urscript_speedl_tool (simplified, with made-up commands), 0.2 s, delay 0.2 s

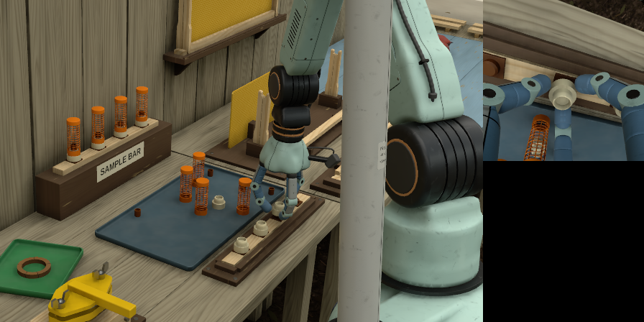R 126 731 1372, -1 100 0, -66 0 -75, 28, tips 0 -23 146, 19 11 146, -19 11 146. Base. Camera 776, 3 42 91, 100 -7 0

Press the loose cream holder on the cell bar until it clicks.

speedl(in_tool([0.000, 0.000, -0.045, 0.00, 0.00, 0.00]), a=5)
rq_move(195)
set_thumb([0.000, 0.000, 0.000])
set_index([0.000, 0.000, 0.000])
set_middle([0.000, 0.000, 0.000])
set_base([0.000, 0.000, 0.00])
